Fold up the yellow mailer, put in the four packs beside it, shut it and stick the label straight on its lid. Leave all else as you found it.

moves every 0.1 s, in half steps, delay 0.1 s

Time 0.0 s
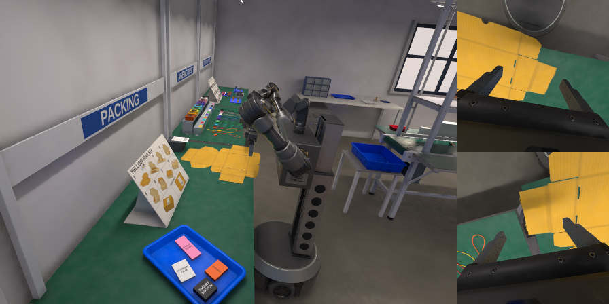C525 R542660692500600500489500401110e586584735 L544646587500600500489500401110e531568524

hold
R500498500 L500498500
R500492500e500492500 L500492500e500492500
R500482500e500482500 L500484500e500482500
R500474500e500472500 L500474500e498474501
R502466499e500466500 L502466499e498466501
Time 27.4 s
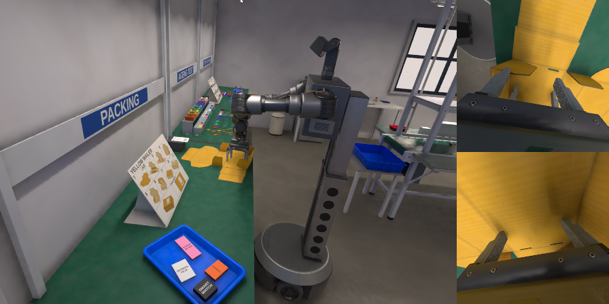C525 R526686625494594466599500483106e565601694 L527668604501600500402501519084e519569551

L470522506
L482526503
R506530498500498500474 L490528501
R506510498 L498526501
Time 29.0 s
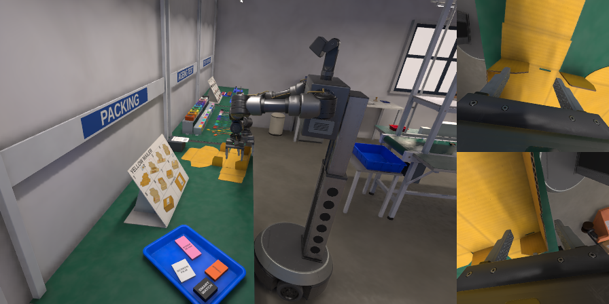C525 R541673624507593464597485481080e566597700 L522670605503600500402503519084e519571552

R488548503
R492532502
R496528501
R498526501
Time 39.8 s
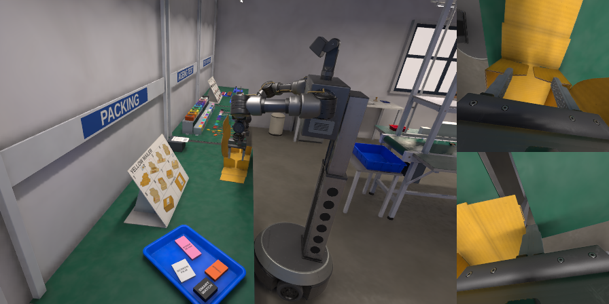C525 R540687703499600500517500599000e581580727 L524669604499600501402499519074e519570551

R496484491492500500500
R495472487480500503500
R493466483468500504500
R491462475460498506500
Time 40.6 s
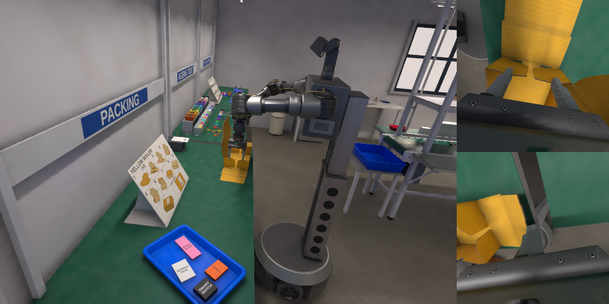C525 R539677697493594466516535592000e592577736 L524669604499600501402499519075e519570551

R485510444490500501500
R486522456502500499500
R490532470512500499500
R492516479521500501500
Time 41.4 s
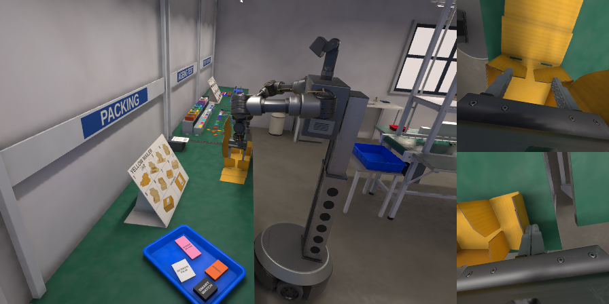C525 R537676685489598481516521597007e587578732 L525669605499600501402499519075e519571551

R490446470535504524540
R488450464528504528500
R485456452520502528526
R483472434511502528500
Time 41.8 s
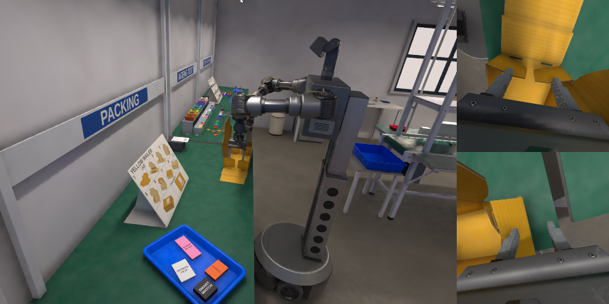C525 R536665679472596503517502599061e579572728 L525669605499600501402499519075e519571551

R480490414507500527504
R479518404504500524500
R480542408503500518495
R477554438
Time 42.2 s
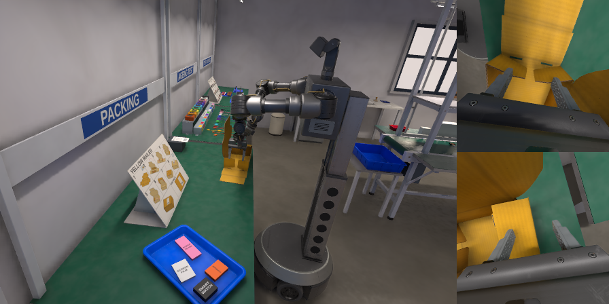C525 R533664663456589508517500598072e569575716 L525669605499600501402499519075e519571551

R473550470
R470546497500498500495e503520495
R471540510e509516504
R473536515500500500495
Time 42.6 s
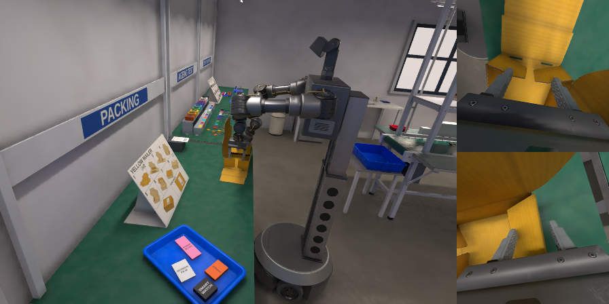C525 R529673657453588508517500599062e565583708 L525669605499600501402499519075e519571551

R477532516
R485528521502500499495
R493524520
R496520516500500500495
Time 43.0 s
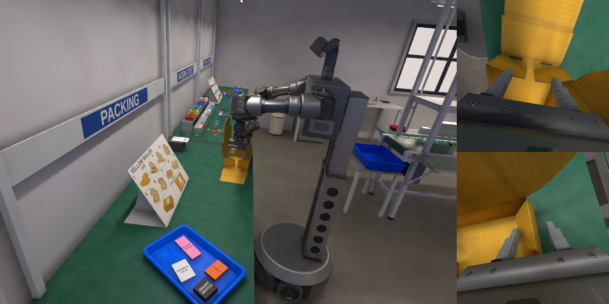C525 R526679660453588508517500599053e567586710 L525669605499600501402499519075e519571551

R497518511
R497512513501500498495
R497508513501500498500
R497504511501500498495
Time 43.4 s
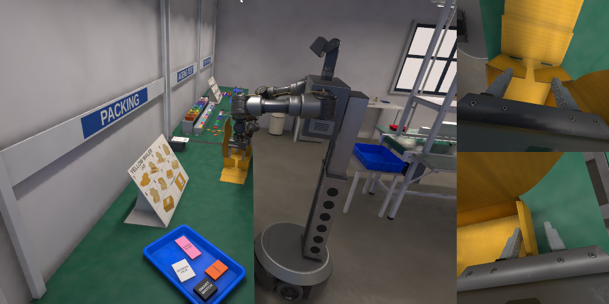C525 R526681661453588507517500599043e569587712 L525669605499600502402499519075e519571551

R496504509
R496502509502502499495
hold
R498500507502500499495
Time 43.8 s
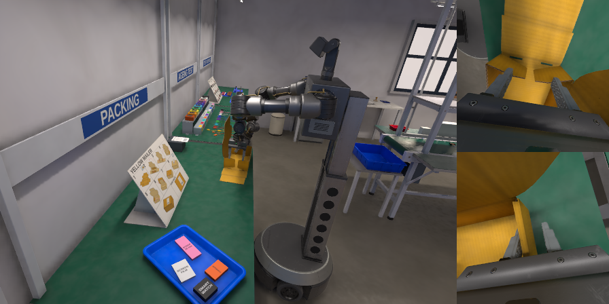C525 R527681662454588507517501599035e569587712 L525669605499600502402499519074e519571551

hold
R498502507502500499495
hold
R496500509500502500495
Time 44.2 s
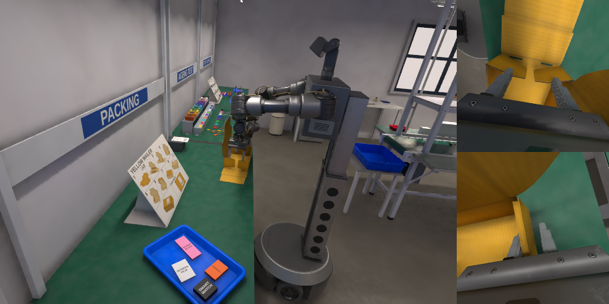C525 R527681662454588507516500599026e569587712 L525669605499600502402499519074e519571551

hold
R496500509502500499495
hold
R497502511502500499495
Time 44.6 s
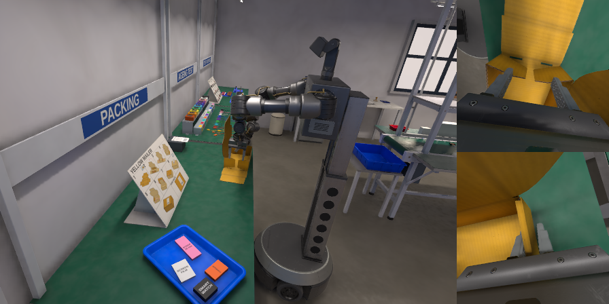C525 R527681662454588507517500599018e569587712 L525669605499600502402499519074e519571551

hold
R497502511500500500496
R497500511
hold
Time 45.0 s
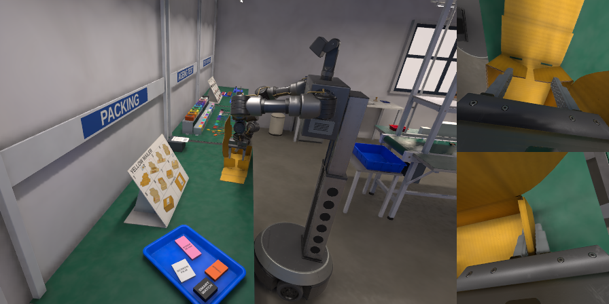C525 R527681661454588507517501599011e569587712 L525669605499600503402499519074e519571551

L498530484e503510503
L497522482e501502504
L497504480
R497500513502500499503 L498476484
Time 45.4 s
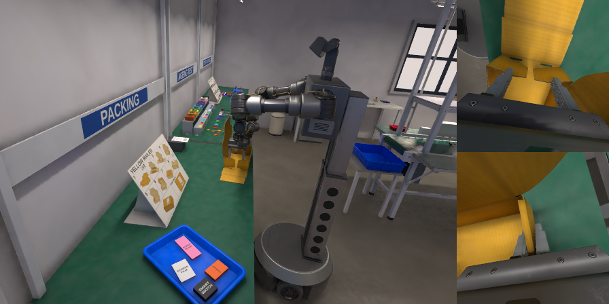C525 R526681662454588507517500599011e569587712 L525669604499600502402499519075e519570551

L503458481
R502498499500500500497 L511456462
R503498497501500502496 L515478432498510501460
R501500496501500502497 L508502411500530500460
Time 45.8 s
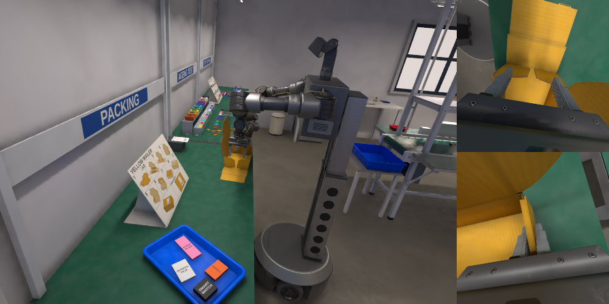C525 R526681663454588508517500599009e569587713 L526663599500600500402500519076e518565547

R499502496500500500497 L497522403500554500460
L485534413500576500460e496498431
L479536427500592500460
R501500502 L475534436498598501469
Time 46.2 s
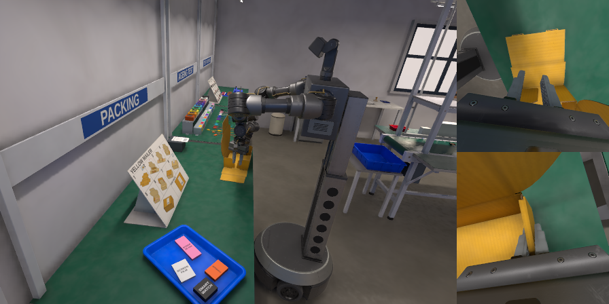C525 R526681663454588508517500599009e569587712 L524668579500600500423499564017e516564529

L474534441498598501500
L474536439500600500500e505514449
L474538441500596500500e507524448
L477542444500588500500e510538452
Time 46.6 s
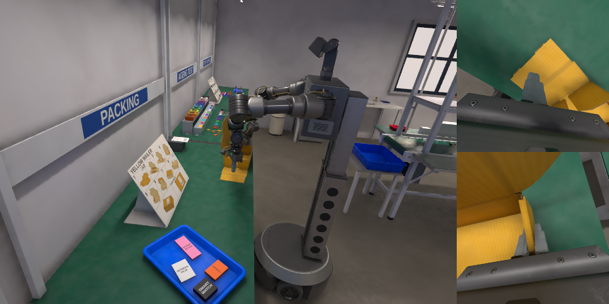C525 R526681663454588508517500599009e569587712 L519674569500600500472500596000e516565522

L483546459500572500500e509538464
L490550476500550500500
L496544491500528500500
hold
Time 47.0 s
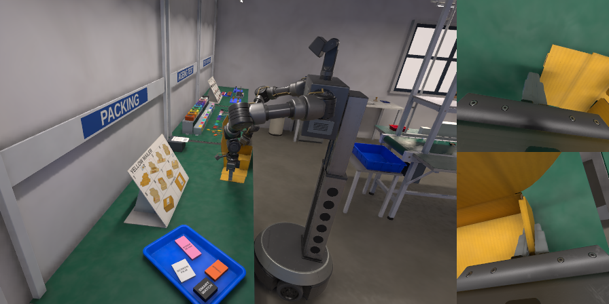C525 R526681663454588508517500599009e569587712 L516683561500600500515500599000e518572515

hold
L500500500501500502500
hold
hold
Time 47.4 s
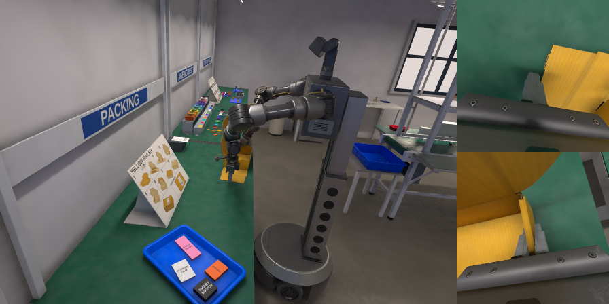C525 R526681663454588508517500599009e569587712 L516685561500600500518500598000e518574516

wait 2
L502498501
L504498501
L504498501
hold
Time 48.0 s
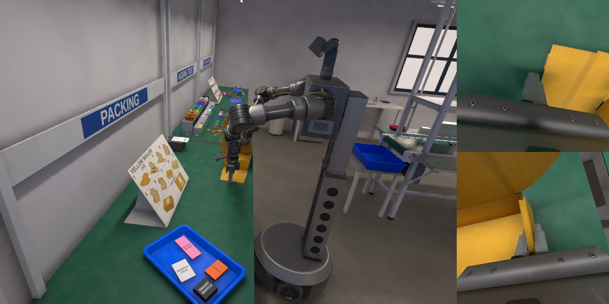C525 R526681663454588508517500599009e569587712 L516685561499600500518500598000e518574515

hold
L500506508
L502512514
L503516512
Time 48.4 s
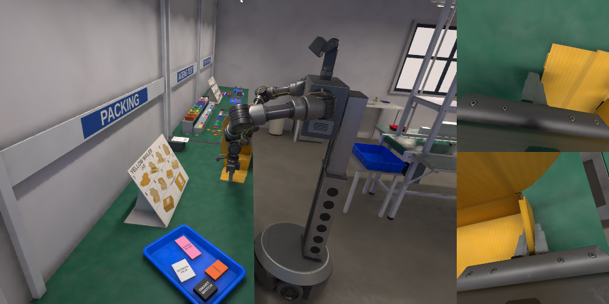C525 R526681663454588508517500599009e569587712 L516685562499600500518500598000e518575517

L502516506
L502510506
L503502512
L502492514504500499500
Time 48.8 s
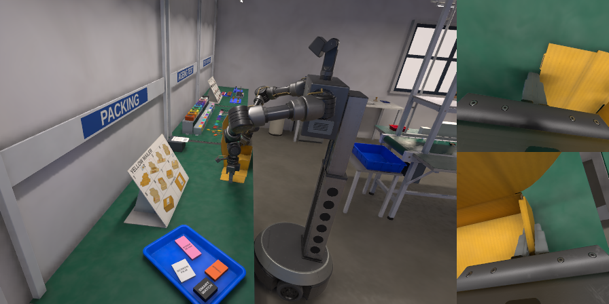C525 R526681663454588508517500599009e569587712 L517687564500600500517500598000e518577518

L502482514510500497500
L502470514520500497500
L505462517531500494500
L506460523540500494500
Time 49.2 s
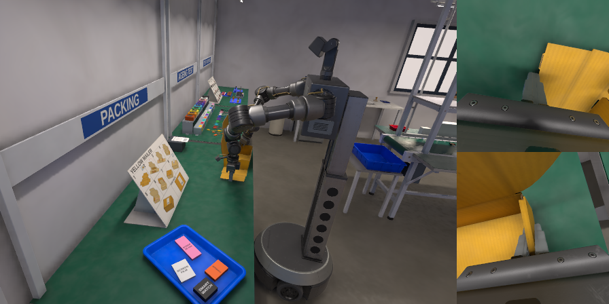C525 R526681664453588508517500599009e570587713 L517685565501600505517495598000e519575515

L506462531546500492500
L507470544544500493500
L508478556540502494500
L511492565526502495500
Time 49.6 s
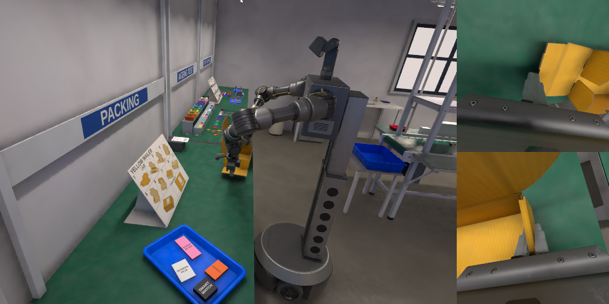C525 R526681664453588509517499599009e570587713 L518677569505595531516469594000e523574498

L508506556e494518526
L507520544498500501500e487514547
L506528530490500503500
L506516523482500509500
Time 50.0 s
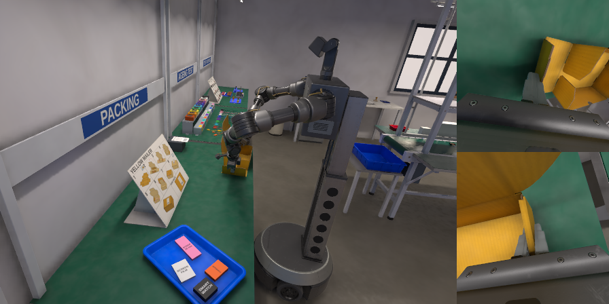C525 R526681664453588508517499599009e570587713 L519677579507592540516460590000e522577501

L506500523477498514515
L506482523470498520500
L505466519467498525535
L505452517469496531500
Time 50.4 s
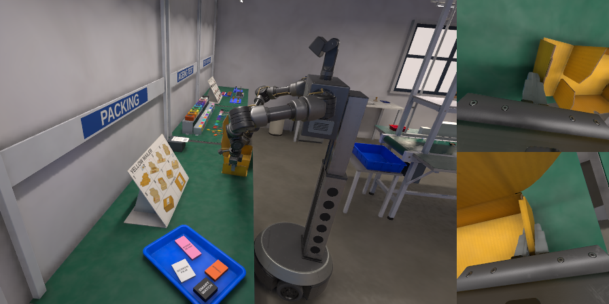C525 R526681664453588508517500599009e570587713 L520676583498597525517475595000e519574514

L506444521474496536540
L505446534482496536500e498456618
L506454548490498534526e505460623
L510470568498498532500e517482626
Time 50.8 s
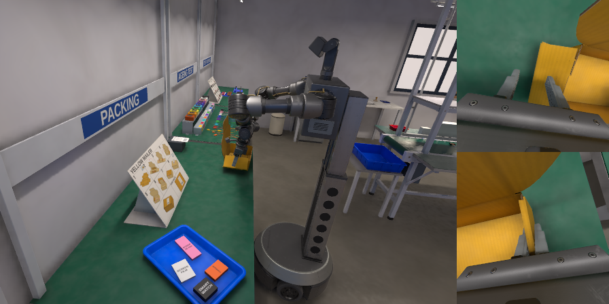C525 R526681663453588508516500599009e570587713 L521666587476597508518496598054e516565535

L514488583502498531503
L516514593502500524500
L513536590503500518495
L502548564501500510500
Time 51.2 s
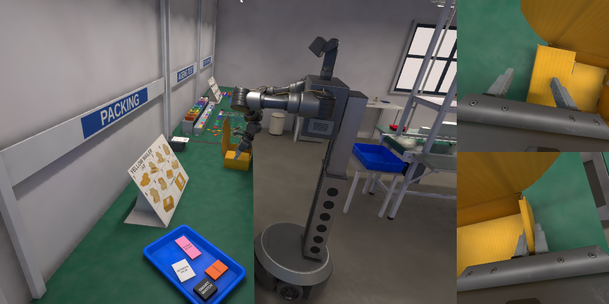C525 R526681663453588508516500599009e570587713 L523664602458590507517500599072e521565559

L488546534502500506495
L478542512
L475538498500500500495
L475534492
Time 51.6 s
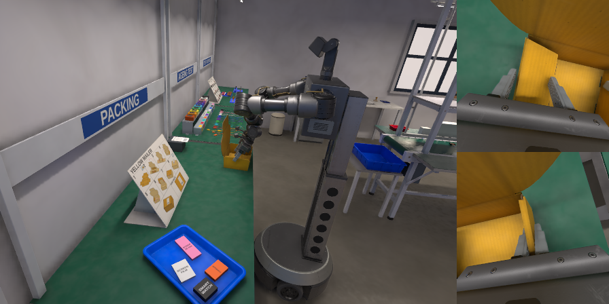C525 R526681663453588508517500599009e569587712 L522672612453588508517500599062e525574567

L477528490500500500495
L484524488
L492518486500500500495
L496514486
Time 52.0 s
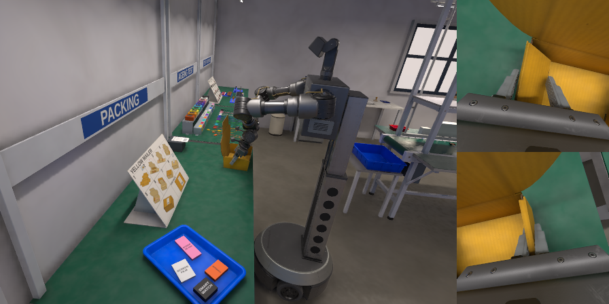C525 R526681663453588508517500599009e569587712 L518679610454588508517500599048e524578563

L497510488500500500495
L497506490
L499500490500500500495
L500498492
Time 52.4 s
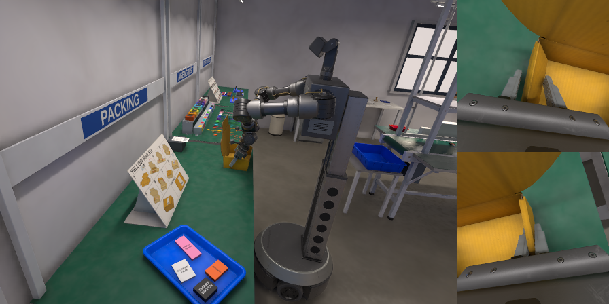C525 R526681663453588508517500598009e569587712 L517680608454588508517500599043e524579562

L498498492498500501495
hold
L498500494498500501495
hold
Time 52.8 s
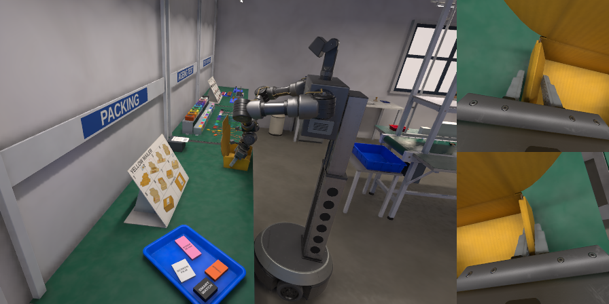C525 R526681662453588508517501599009e569587712 L517680607454588508517500599034e524579561

L498500494499500502495
hold
L499498496498500501495
hold
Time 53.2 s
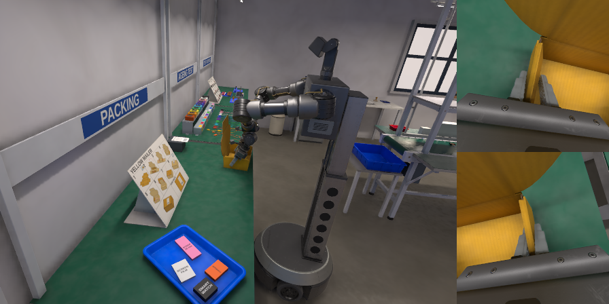C525 R526681662453588508517500599009e569587712 L517681607454588508517500599025e524579561

L499498498500500500495
hold
L499498498501500502495
hold
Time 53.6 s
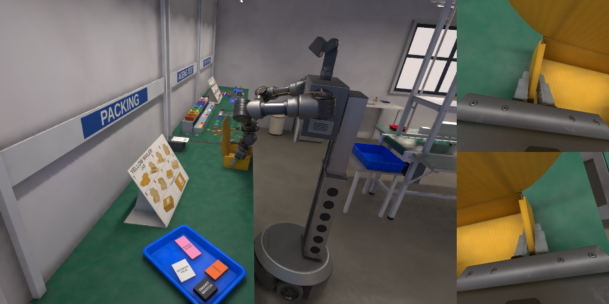C525 R526681663453588508517501599009e570587713 L517681607454588508517500599012e524579561

L500498500500500500497
R503500503504502499514 L498500499496500501511
R503498512508506498500 L496500493492498502500
R504502515514508498500 L495502487490494503500
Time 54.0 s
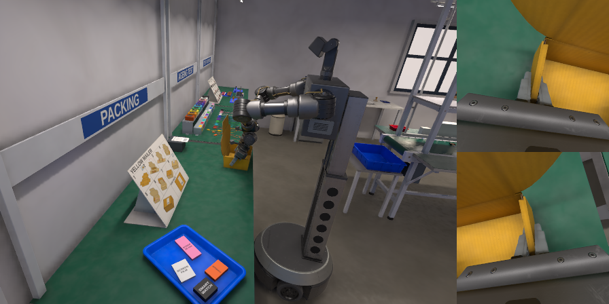C525 R526681663454588508517500598009e570587713 L517681606453588507517501599009e524579561

R502506514516508498500 L496506486488492501500
R502510508514506498500 L497512490488494501500
R502516508 L498518492
R502524508 L498524494
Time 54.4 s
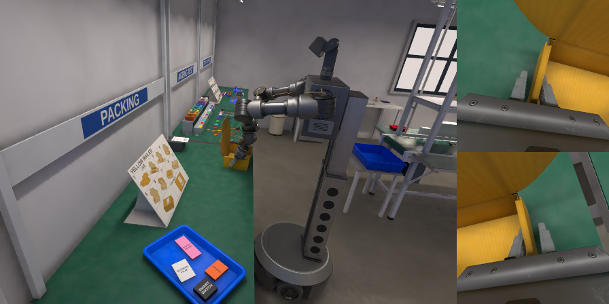C525 R527681665455588517522492597023e566588708 L516681605452588500513508599023e525580565

R502532508 L498528494
R502536506 L499530496
R499542502
R498542501 L497524497
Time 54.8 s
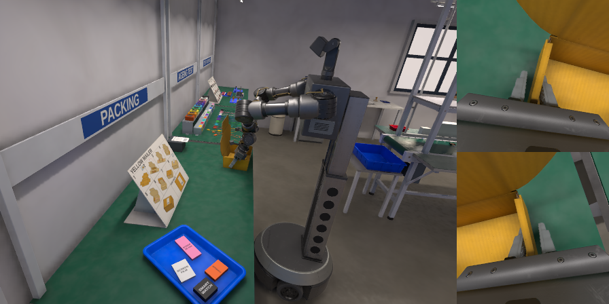C525 R527683665457589517522492597023e566589707 L517683605454589499514508599023e526581565

R496544499
R494542500
R494504502500500500500 L494504502499500498500
R492502502 L492504502500500500500
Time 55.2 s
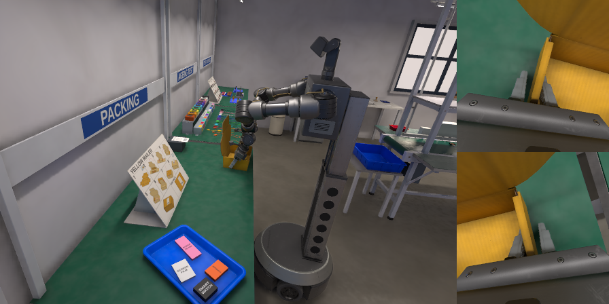C525 R528684664461591516522492597023e566589706 L517683605455589498514509599022e526581565

hold
hold
hold
hold
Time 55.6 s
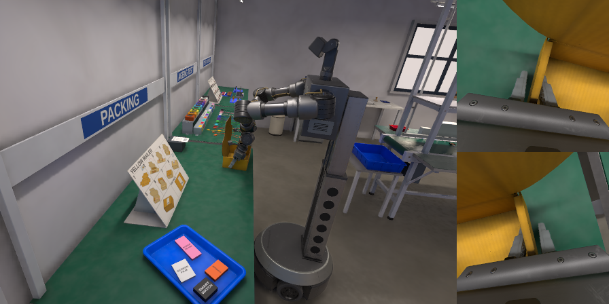C525 R527684665463591516521492597023e566589707 L516683605457590498514508599022e525581564

hold
R498518501503500512500 L498524499500500508500e511532501
R498526499507502519500 L498540499500500515500e516554500
R500522500507502517500 L498546499e519556503
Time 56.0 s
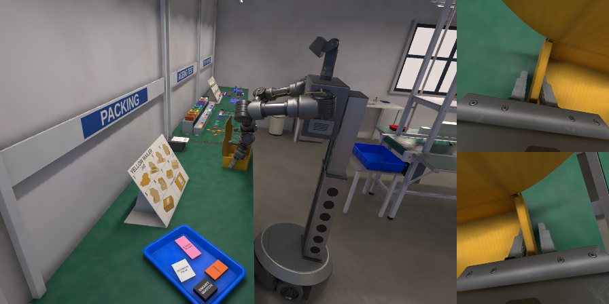C525 R527684664460590516521492597023e566589706 L516683605455589499514508599022e526582564

R501518498 L500548500
R490506503499500498500 L490502503501500502500e501498504
L492506502500500500500
L490506503500500506500
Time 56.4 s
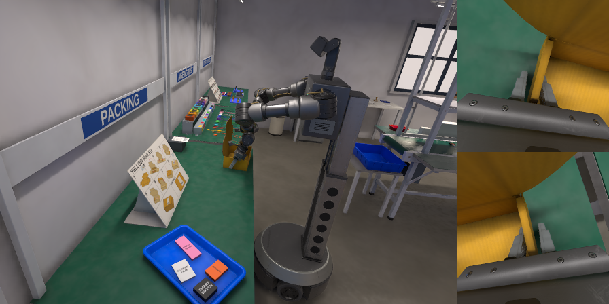C525 R527684665461591517522491597023e566589706 L516684605460591499515508598022e525583562

R498502501
hold
hold
hold
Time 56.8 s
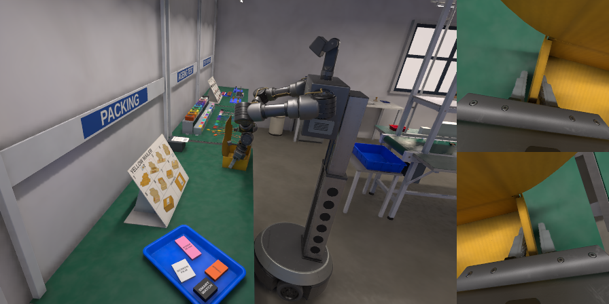C525 R526683665460590517522491597023e566589706 L516684605459591498515509598022e525583562

R499502498497498511509 L498510501507500513510
R503498495494496516500 L500510500511500520500
R504498493491494515500 L502500501515504517500
R500496494490492509500 L501492504513506511500
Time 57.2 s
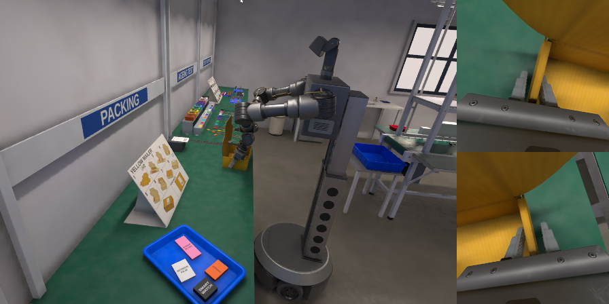C525 R527682664455588514521495598032e568589710 L517683606454589502515505599029e525583561

R497498497 L497494503
R498500499497496505500 L496498501
L499500502503502505500
R500500500499498502500 L501500502503502503500
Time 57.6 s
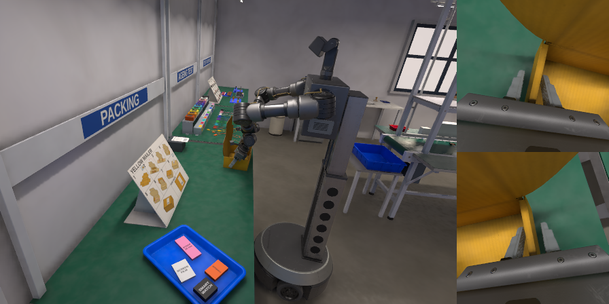C525 R526682663452587510519499598032e570589712 L517682606452588507517501599032e524583560

hold
hold
hold
R500482500501500502503 L498500499499502498476
